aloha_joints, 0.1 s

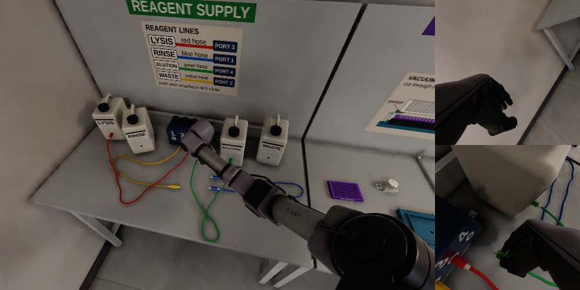R joints 31 26 67 16 -94 155, 568 -529 913, 64 6 -76, -73 -28 -63, 8, tips 15 35 124, 21 59 126, 5 59 125, -12 43 56, -28 40 50. L joints 10 15 125 0 -95 0, 481 373 1050, 5 26 -97, -100 -3 -6, 23, tips 15 -28 125, 22 -66 125, 5 -66 126, -11 -40 66, -27 -38 59. Torso joints 527. Base. Head -60 48. Camera 199 -68 1639, 34 -58 -74, -86 -50 0
[0.181, 0.265, 2.177, 0.005, -1.660, 0.000, 0.24, 0.015, -0.028, 0.125, 0.022, -0.066, 0.125, 0.005, -0.066, 0.126, -0.011, -0.040, 0.066, -0.027, -0.038, 0.059, 0.533, 0.446, 1.167, 0.280, -1.638, 2.700, 0.09, 0.015, 0.035, 0.124, 0.021, 0.059, 0.126, 0.005, 0.059, 0.125, -0.012, 0.043, 0.056, -0.028, 0.040, 0.050, 0.527, 0.000, 0.000, 0.000, -1.045, 0.840]

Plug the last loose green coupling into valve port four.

[0.182, 0.265, 2.177, 0.004, -1.660, -0.001, 0.25, 0.015, -0.028, 0.125, 0.022, -0.067, 0.125, 0.005, -0.067, 0.126, -0.011, -0.040, 0.066, -0.027, -0.038, 0.059, 0.543, 0.454, 1.140, 0.293, -1.612, 2.734, 0.00, 0.021, 0.073, 0.105, 0.019, 0.037, 0.116, 0.005, 0.042, 0.116, -0.012, 0.043, 0.056, -0.027, 0.040, 0.051, 0.527, 0.000, 0.000, 0.000, -1.042, 0.840]
